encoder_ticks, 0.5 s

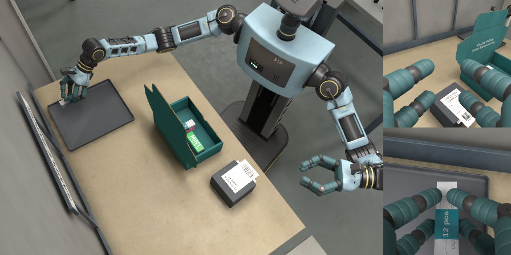R joints 56 40 -12 57 41 -67 83, 697 -510 86, 71 -8 -70, -11 -99 0, 3, tips 19 -12 128, 19 7 127, -19 17 130, -19 -18 130. L joints 31 56 24 100 -67 88 -116, 469 338 316, 54 -81 -24, -82 -57 8, 24, tips 19 20 131, 19 -20 131, -19 -20 131, -19 20 131. Torso joints 553. Base. Camera 938 280 1133, -39 -29 -87, -66 75 5
2684,2507,1914,2698,2510,1280,2987,3,19,-12,128,19,7,127,-19,17,130,-19,-18,130,2395,2680,2319,3191,1287,3047,733,24,19,20,131,19,-20,131,-19,-20,131,-19,20,131,553,0,0,2048

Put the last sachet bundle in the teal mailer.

2373,2651,2095,3121,2771,1120,2938,3,19,-12,129,19,8,127,-19,7,127,-19,-8,127,2395,2679,2319,3191,1286,3047,732,24,19,20,131,19,-20,131,-19,-20,131,-19,20,131,554,0,0,2048
